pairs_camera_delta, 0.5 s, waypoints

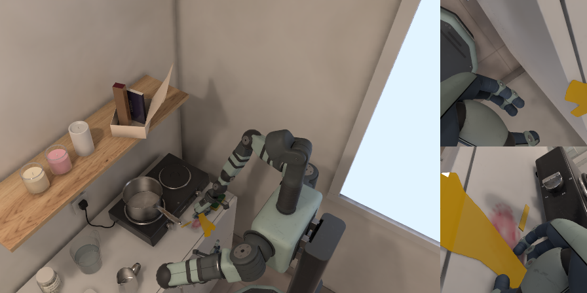R -91 343 1970, -4 69 73, -91 27 -31, 19, tips 14 18 91, 14 60 91, 5 38 52, -8 36 47. L -13 454 1856, 24 -64 73, 6 -74 -67, 29, tips 13 -18 105, 20 -60 105, 5 -60 105, -9 -34 55. Camera 2466, 4 -69 -73

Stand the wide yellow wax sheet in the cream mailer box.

R: position x=-4 y=+17 z=-14 rotation rx=+0.7 ry=-14.6 rz=-15.5 grip=-15 thumb thumb_x=+0 thumb_y=+6 thumb_z=-2 index index_x=+1 index_y=-7 index_z=-2 middle middle_x=+0 middle_y=-1 middle_z=+1 ring ring_x=+0 ring_y=-1 ring_z=+1 | L: position x=+0 y=+0 z=+1 grip=+1 thumb thumb_x=+0 thumb_y=+0 thumb_z=+0 index index_x=+0 index_y=+0 index_z=+0 middle middle_x=+0 middle_y=+0 middle_z=+0 ring ring_x=+0 ring_y=+0 ring_z=+0
